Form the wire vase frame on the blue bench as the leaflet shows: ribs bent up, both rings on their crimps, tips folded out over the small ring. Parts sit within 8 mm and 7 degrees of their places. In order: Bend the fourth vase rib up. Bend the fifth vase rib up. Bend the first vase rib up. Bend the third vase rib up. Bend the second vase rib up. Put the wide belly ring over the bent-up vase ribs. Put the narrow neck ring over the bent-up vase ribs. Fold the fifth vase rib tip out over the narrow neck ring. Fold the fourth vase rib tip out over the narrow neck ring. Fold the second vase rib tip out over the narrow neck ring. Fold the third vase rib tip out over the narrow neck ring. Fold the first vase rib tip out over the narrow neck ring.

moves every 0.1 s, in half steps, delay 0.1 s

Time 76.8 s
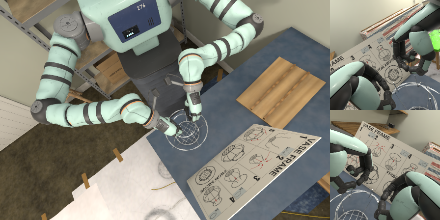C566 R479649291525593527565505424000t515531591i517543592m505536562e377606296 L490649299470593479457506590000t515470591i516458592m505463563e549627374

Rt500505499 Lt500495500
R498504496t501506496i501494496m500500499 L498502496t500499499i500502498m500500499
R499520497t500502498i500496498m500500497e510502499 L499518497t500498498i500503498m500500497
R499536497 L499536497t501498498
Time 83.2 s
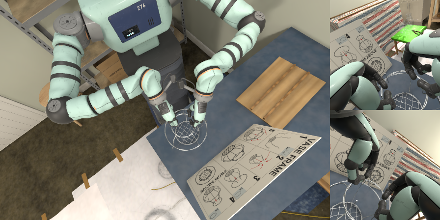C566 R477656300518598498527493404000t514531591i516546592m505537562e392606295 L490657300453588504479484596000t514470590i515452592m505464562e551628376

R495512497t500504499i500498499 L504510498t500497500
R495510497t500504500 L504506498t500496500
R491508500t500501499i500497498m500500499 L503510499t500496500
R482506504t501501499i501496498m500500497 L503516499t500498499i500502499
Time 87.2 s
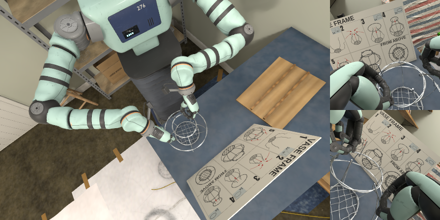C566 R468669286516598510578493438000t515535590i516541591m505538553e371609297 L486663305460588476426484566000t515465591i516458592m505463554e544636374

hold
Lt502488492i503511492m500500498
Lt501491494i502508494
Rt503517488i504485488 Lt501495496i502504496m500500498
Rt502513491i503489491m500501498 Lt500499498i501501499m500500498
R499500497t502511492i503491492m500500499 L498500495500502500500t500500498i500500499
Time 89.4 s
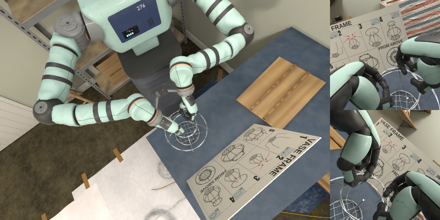C566 R477662292516598509576493436005t515526591i515552592m505536562e378606296 L485660303459588477428484568000t514466590i517457591m505464557e543634371

R497514498i500495500 L505502503
R497520498t500503500i501495500
R498520496t500503500i501495500 L501502498
R496516495t500503499 L500502500
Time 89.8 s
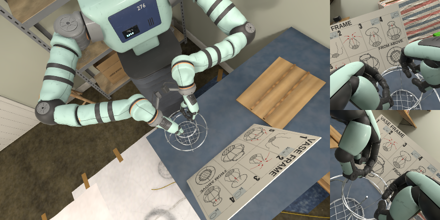C566 R477665293516598509575494435000t515530591i516546592m505536562e379608296 L486660304459588478429484569000t514466590i517457591m505464557e544634372

R491512492t500504499i500497499 L502502505
R485508487t500504500 L503502511
R485504487t500504500 L506502515
R490502490t500500499i501498498 L508500518503500499500i500503499
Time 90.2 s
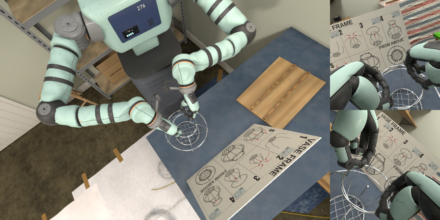C566 R475667291516598509575494435000t515534591i516543592m505536562e377609296 L486660306459588478429484569000t514466590i517457591m505464557e545634374

Rt501506495i502492494m500500498 L509500521t501492496i501508495
Rt501513490i503486489m500500497 L509504521t503486492i503514490m500500499
Rt501519487i504482486 L511508520t504481487i504519484m500500498
Rm500500497 L511510518t504480486i504519484
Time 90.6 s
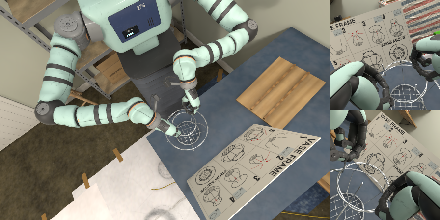C566 R475667291516598509576494435000t517534590i516542591m506537560e377609296 L487660310459588478430484569000t514465590i516457591m505464557e547634376

Rt501519486i504483485 L510516515m500500498
Rt501520486i504483485m500500497 L509522512m500500498
L505526507i504519484m500499498
Ri504482484m500500497 L503528502
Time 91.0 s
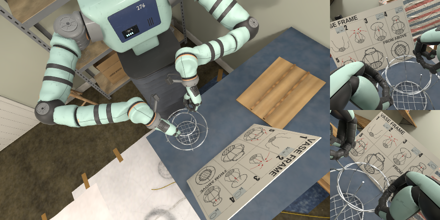C566 R474667291516598509575494435000t517535590i516541591m506537557e377609296 L489662313459588478429484569000t514464590i516458591m505463555e549636380

R496502491t502520485 L503530499t504480486m500499499
Rm500500498 L501532498
Rm500501498 L499532497
L498530495t504480486i504518484
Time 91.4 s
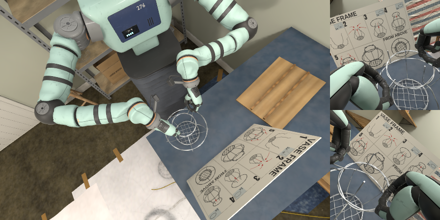C566 R474667291516598509575494435000t517535591i516541591m506537554e376609296 L489667314459588478429484569000t514465590i516458591m505462553e549638382

R499502493 L494526494t504481487i504516486
R501502494 Li504517486
R502500497t500513491i503488491 L494506494t504480486i504517485
Rt500514491m500500501 L498492496i504518484
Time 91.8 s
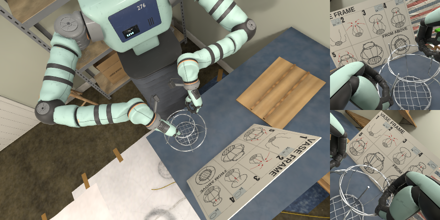C566 R474667291516598509575494435000t517535591i516541591m506538553e376609296 L489671314459589479429484569000t514465590i516458591m505462553e548640383

R502500501t500515489i503487489 L499488497
Rt501516489 Li504518485
Rt501517488i504486488 L499498497t504482487i504516486m500500499
Rt501518487i504484487 Lt503487491i503512490m500500498
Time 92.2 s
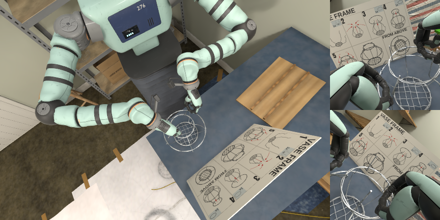C566 R475667291516598509575494435000t517535590i516541591m506538554e377609296 L489669314459589479429484569000t514464590i516458592m505462553e548640382

Rt501516488i504486488m500500499 Lt502492494i502508494
Rt500512491i503490491m500500498 Lt501496497i501503497m500499498
Rt500508494i502494494 Lt501500499i501500499
Rt499503497i501497498m500500498 Lt501500499i501499499m500500502
R499500497t499501497i501499498m500500499 Lt501501499i501499499m500501503
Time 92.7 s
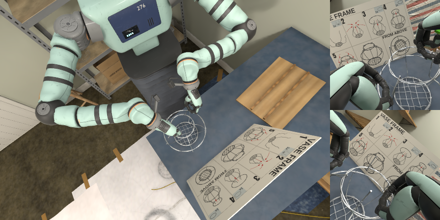C566 R475667291516598509575494435000t517535590i516542591m506538552e377609296 L489669314459589479429484569000t514465590i517457591m505461550e548639382

R499498497t498496499i500505500m500499504 L499498497t500505500i499495500m500501505
R499494497t498492500i499511501m500499509 L499492497t500509501i499491501m500502507
R499486497t499490501i499512502m500499507 L498486496t500509501i499491501m500500506
R499474497t499493501i498507501m500500505 L498476496t500505501i499495501m500500505
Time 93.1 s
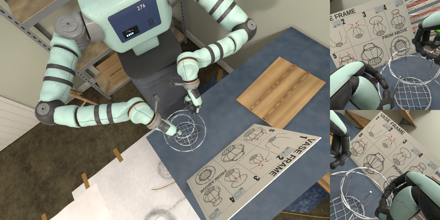C566 R475667291516598509575494435000t515531589i516547591m506536556e377609296 L489668314459589479429484569000t514470589i516452591m505463556e549639382

R498460496t500498501m499500504 L499460497i499498500m500500504
R498456499502508497500i499499500 L499454493498508499500i499500500
R501462503507522492500i500499500 L499460486494524499500t500499500
R502470508509530492500t500501500 L501468478492534498500i500501500
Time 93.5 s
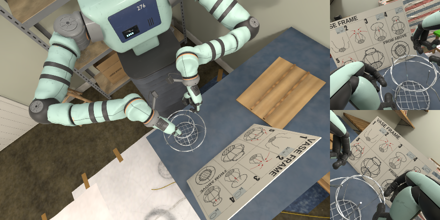C566 R475659291518598509574493433008t515525590i515554592m505536562e376604296 L489660313459589479431485571007t514475590i515447592m505464562e550635380

R503478511511532493500 L502474471491536495500
R505484512511534493500 L502482469490536497500
R506488515509534492500t500501500e525496496 L501486466490536497500i500501500
R505492516509532492500e530496496 L502488464490536497500
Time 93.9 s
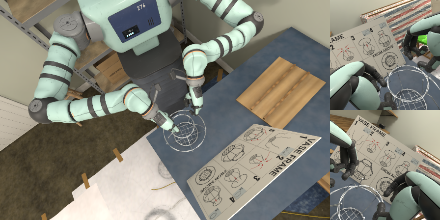C566 R476653294526596511555495416007t515526590i515554592m505536562e377604296 L490654308456589485452491587006t514474590i515447592m505464562e552632381

R505496516510532490500 L502490464490536497500
R505498516510534490500 L501494466490538497500
R504498514509534492500 L500496468490538497500
R505500512511532493500 L499498469490536497500
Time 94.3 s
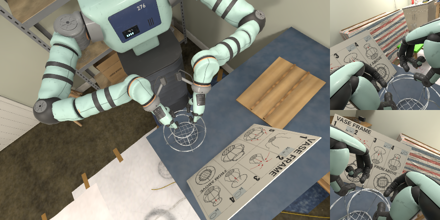C566 R477651299536593510531498405006t515526590i515554592m505536562e381605295 L490652301455589491479499598005t514473590i515448592m505464562e553630380

R503502511511534493500 L499500474490536497500
R502502505508526493500 L498500483492528498500
hold
R498500496500502500500
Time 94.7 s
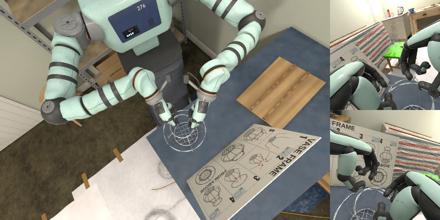C566 R479651301544590508509505400006t515526590i515554592m505536562e387606295 L490652297456590497504506600005t514473590i515448592m505464562e552629379

L498500496
hold
R496506495500498500500t500503500i501496500 L496506495500498500500t500496500i500505500
R486516492500494500500 L491516495500494500500
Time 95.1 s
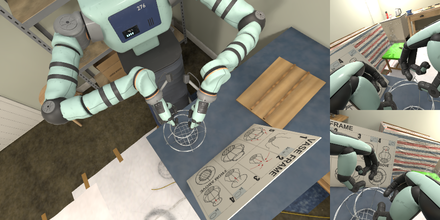C566 R478651301544590507508504400006t515526590i515554592m505536562e387606295 L490652297456590497505506600005t514473590i515448592m505464562e552629379

R483526490502494501500i500496500 L489528496500494500500i500505500
R490532494t500503500i500496500 L495538497t501497500i501505500
R497530498501498498500i500496500 L502534497i501505499
R498520499t500503500i501496500 L506520497t500497500
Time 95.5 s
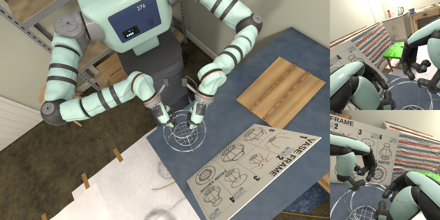C566 R476656301543590509511505401001t515530590i515549592m505536562e383609296 L489657296456590495502506600000t514470590i516454592m505464562e551633379

R497512498500500500500t500503500i501496500 L505510498t500496500
R497510498t500504500 L504506498t500496500
R492508502t500504500 L505508496t500498500
R484506507t500504500 L506516497503498499500t500498499i500503499m500500499
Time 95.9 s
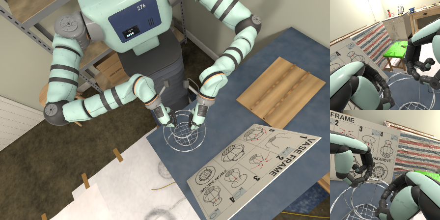C566 R476660301543590509511505401000t515533591i516545592m505536562e383611296 L490661296456590495502507600000t515466591i516457592m505464562e551634381

R479502509t500502498i500498498m500500499 L506516497t500499498m500500498
R479502509t501507495i502491494m501500498 L505510496500500500500t501493495i502507495m500500497
R483502502500494500500t501510493i502488492m501500497 L503504499500494500500t502487492i503512492m500500497
R487500490500484500500t501509494m500500497 L502502505500484500500t503482488i504515488m500500497
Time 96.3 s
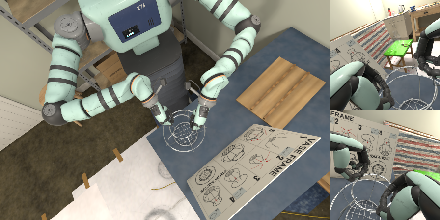C566 R472660304544590509511505401000t515535590i516544592m505536561e380612296 L491663296456590495502506600000t515466590i516458591m505464560e551635381

R485500482502476501500t502511493i503488492m500500497e471484502 L501502510500476500500t503481486i504517486m500500497
R484500479502472501500t502513491i503486490m500500497e469480503 L499500513501472498500
R485500473500468500500t502514490i503485489e466480504 L497502514501468498500t503480485i505517485m500500497
R487500470500466500500t503516488i504483487m500500497 L495502513500464500500
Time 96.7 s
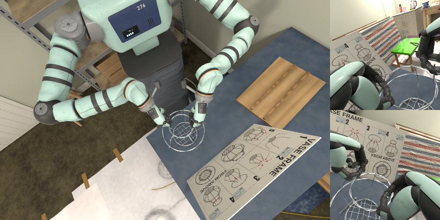C566 R470660302541590516527505404000t515536590i516543591m506536557e373609297 L491663299457590489486506599000t516466590i516459591m506463557e550638384

R488500468501464498500t503518486i504482484 L494502515500464500500m500500498
R490500465501462498500m500500498 L492500514500462500500i505518484m500499498
R493498468500472500500i504481484m500501498 L494500510500470500500
R495498481500488500500 L501500503500486500500t503479485
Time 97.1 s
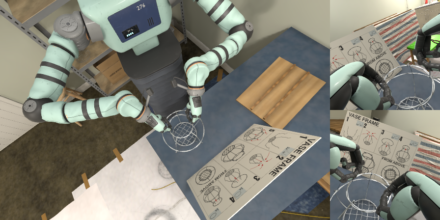C566 R469660297535590527552505415000t515536590i516543591m506536555e367605298 L488663302462590477460506591000t516466591i516459591m506463554e546644384

R495500488
R494500490501500498500t503519486m500501499
L505502498t503479484i505518483
hold
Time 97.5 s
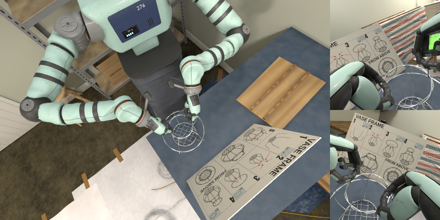C566 R469660295533590529557505418000t515536590i516543592m506538553e367604298 L488663303463589475454506589000t516465591i516459592m506462553e544645384

R490500490
R481502489
R476506489
R475510488
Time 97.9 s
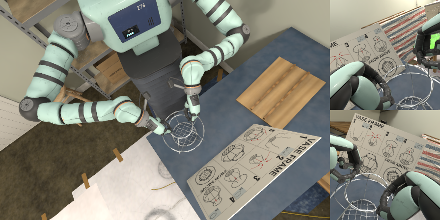C566 R467660295534590529557505418000t515536590i516543592m506538552e366604298 L488663303463589475454506589000t516465591i516459592m506462553e544646383

R477516487
R479522488
R484526488
R490530490
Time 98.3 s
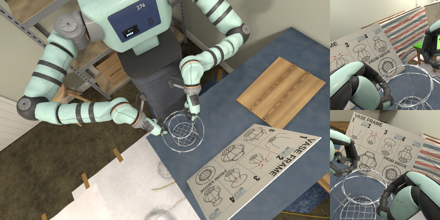C566 R464662295534589529557505418000t515536590i516543592m506538552e363605299 L488663303463589475454506589000t516465591i516459592m506462553e544645383

R493534492
R498534492
R499534493 L506502494
R501532494t503518488i504483486 L504502493
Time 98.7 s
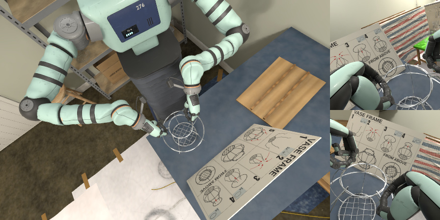C566 R463666294534589529557504418000t515536590i516542591m506538552e363608300 L488663303463590475454506589000t516465591i516459592m506462553e544645384

R504528498t503517488i504483487m500500501
Rt503518487i504483486 L498500495t500492495i501505495m500500501
R499498497i504482485 Lm500500502
R495488497t503519486 Lt500489493i501508493m500501503
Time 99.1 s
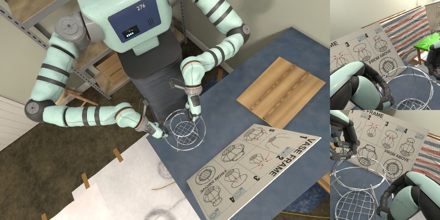C566 R464671294534590529557505418000t515536590i516543592m506538553e363611300 L488663302463589475454506589000t516465591i517459592m506462553e544646384

R497488498i505482484 Lt503480485i502518485m500500501
Lt504480485i502518485m500500499
R500500496t503517487i504483486m500500498
Rt502513491i503487490 Lt503488492i502511492m500500498
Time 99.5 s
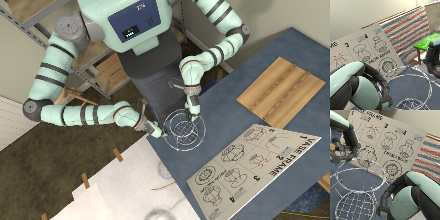C566 R463669294534590529557505418000t515536590i516543592m506538553e363610300 L488663303463589475454506589000t513464590i517458591m506463555e544646383

Rt501508494i502491493 Lt503492494i502508494m500500498
Rt500503497i501496497m500501498 Lt502495496i501504496m500500498
Rt500499499i501500499m500501499 Lt502499498i501501498m500500498
Rt500499499m500500501 Lt502500499i501500499m500499500
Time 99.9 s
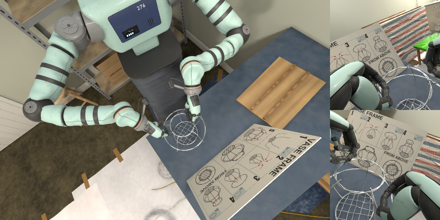C566 R464669294534590529557505418000t515535590i516542591m506538551e363609300 L488663303463589475454506589000t513465590i516458591m506463552e544646383

R498500496t500498500i500502500m500499503 L498500495t501500499m500500502
R499498497t500495500i499506500m500499504 L497500494m500500504
R499492497t500492501i499510501m500499506 L493500492500502500500m500501504
R500484496t500492501i499509501m500499509 L491498492
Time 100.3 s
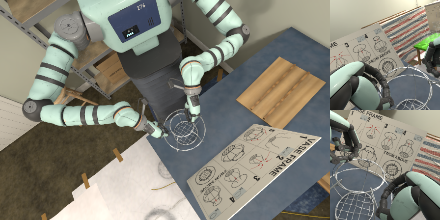C566 R464669294534590529557505418000t514532589i517546591m506538553e363609300 L488663302463589475454506589000t514466590i517457591m506463554e544646383

R505478496t500495501i499505501m500499507 L491494492
R510476499500502500500t500499500i499501500 L491490492m500500501
R519480499e524486490 L492488493
R528484500t500501500 L496490495
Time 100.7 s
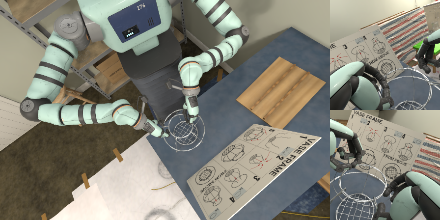C566 R465664294534590529557505418007t514525590i515554592m506537562e364607299 L486662301463589475455506589000t514466590i517457591m506463556e543645381

R532492500i500499499 L498492495
R532498500 L498494495
R521500500t500501500i500498500
R508500498i500499500
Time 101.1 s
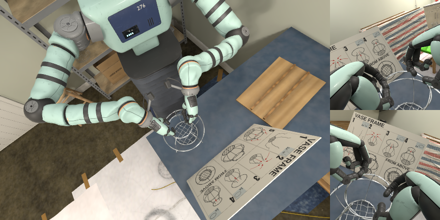C566 R472662295534590529556505418006t514526590i515553591m506536562e370606297 L486660301463589475455506589000t514466590i517457591m506463557e543644380

hold
hold
R499502502500506500500i500499500 L505498498501504498500t501498500
R503504506500510500500t500504500i500495500 L512498500501510498500
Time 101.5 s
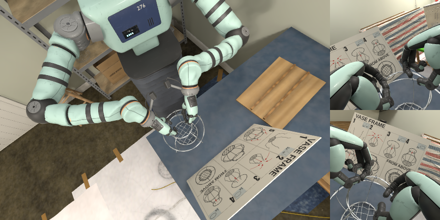C566 R473662295534590529556505418005t515527590i515552592m506536562e371606297 L485660301463589475455506589000t514466590i517457591m506463557e543644380

R507506508500512500500 L512500500500512500500
R504510509500512500500i501495500 L509502500500512500500t500498499
R502516505t500503500i501495500 L507502499
R498520499t500503500i501495500 L501502498502502501500
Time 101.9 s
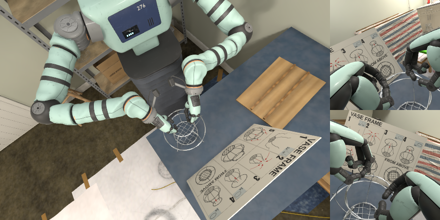C566 R474663297536590525549505413000t515530590i515547592m506536562e373609297 L488660302462590478462506592000t514466590i517457591m506463557e546642382

R496518495t500503500 L501504498
R493516496t500504500 L503504499
R490510497t500504500 L507502504
R488504498t500501499i500497498 L512500507
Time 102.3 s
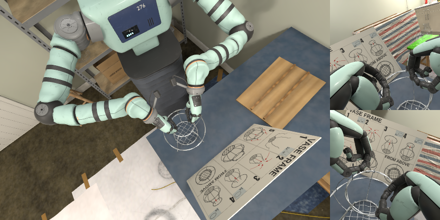C566 R473667297536590525548505413000t515533591i516543592m506536562e373612297 L489660302461590479463506593000t514465590i517456591m506463557e547642383

R488502498t500502498m500500498 L516500509
R490502497 L520500509i500504499
Ri501496498m500500497 L520502509t501491495i501511494m500500501e524490530
Rt500508495i502491494 L517504510t503484489i503516487m500500499
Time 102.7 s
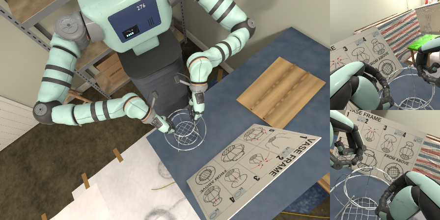C566 R472667298536590525548505413000t516534590i516543592m506537560e371612298 L492660305461590479463506593000t514466590i517456591m506463557e549642387

Rt501511493i503488492m500500497 L516508509t504481487i504516486m500500498
Rt501513492i503487490 L512512507t504480486i504517485
Rt502515490i504485489m500500497 L507516504t505480486m500500498
Rt502517489i504484487 L506518501m500500498
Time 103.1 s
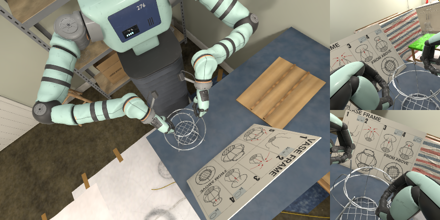C566 R471667298536590525549505413000t515534590i516542592m506537557e371612298 L496662307461590479463506593000t513465590i516458591m506463555e552641391

Rt503519487i505482485m500500497 L504520500t505480486i504518485m500499498
Rt503520486i505482484 L501522498t504482487i504516486m500499498
Rt502518487i504483485m500500498 L499524497t503487491i503512490m500500498
Rt502513491i503489491m500500498 L498522496t502491494i502508494m500500498
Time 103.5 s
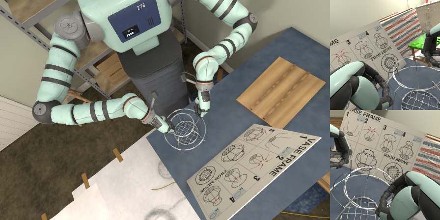C566 R471667298536590525549505413000t515535590i516541591m506537554e371612298 L497666308461590479463506593000t514464590i516458592m506462553e552643393

Rt501511493i502491493m500501498 L497518494t502496497i502503497m500499498
Rt501509494i502492494m500501499 L496516495t501501499i501500499
R502500497t500507496i501493496 L496510495m500500502
Rt500508495i501493495m500500501 Li499500499m500501504
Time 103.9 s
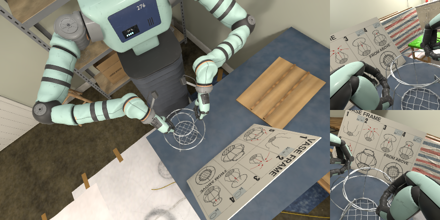C566 R471667298536590525548505413000t516535590i516541591m506537552e371612298 L497670308461590479463506593000t514465589i518457591m506461551e551645394

R502500497t501509494i502492494 L499494497m500501505
R502502497t501513492i502489492 L499488497
R502502497t502515490i503487490 L499490497i500501500m500501502
Rt503516489i504485489
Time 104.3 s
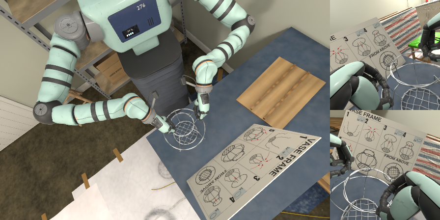C566 R472667298536590525549505413000t515535590i516542591m506537553e371612298 L497669308461590479463506593000t514466589i517456591m506463556e551645394

Rt503518487i504484487 Lm500500501
Rt503520485i504483485
Rt503517487i504485487m500501499
R499498497t501509493i502493493m500500501 Lt500504501i500496500m500500502
R499496497t499493499i499510499m500499506 L499496497t500513502i499486501m500501504
R498490496t499480500i498522501m499498508 L499490497t500517501i498480501m500500505
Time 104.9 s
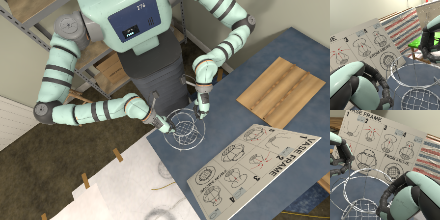C566 R472667298536590525549505413000t515535590i516542591m506538552e371612298 L497669308461590479463506593000t514467589i517455591m506463557e551645394

R498482496t499479502i498521502m499499505 L499482497t499515501i497484500
R499466497i498514501m500500505 L498466496t500510501
R499452497t499494500 L499450497t500505500
R492440498 L502440504t500502499
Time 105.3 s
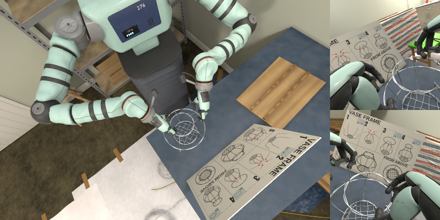C566 R472663298537590525548505413022t514516591i514563592m505536560e371609298 L496664308461590479463506593022t513484591i514436592m506463562e552643392

R483434502e489444499 L507434513t500500499
R467436506i500499500 L513436526t500499500i500501500
R450444511t500501500 L520444541t500499500
R436456516 L528454557
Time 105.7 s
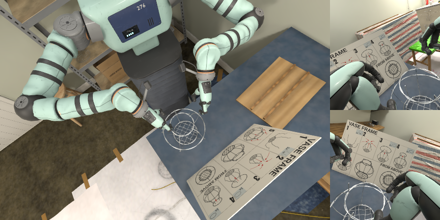C566 R468649299537590525548504413024t513514591i513565592m506536563e366598298 L499650311461590479463506593024t514486590i514435592m506463562e556635391

R429468520 L532468562
R453484510 L520484539
R482496499 L505496512
hold
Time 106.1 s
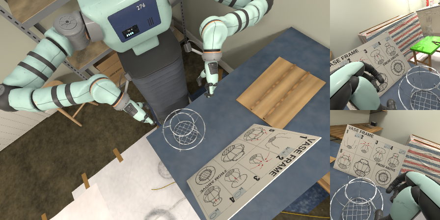C566 R456641303537590524548504413023t513515591i513564592m506536563e354591303 L504643323461590478463506593023t514485591i514436592m506463562e563628402

hold
L500500496
hold
R497498501
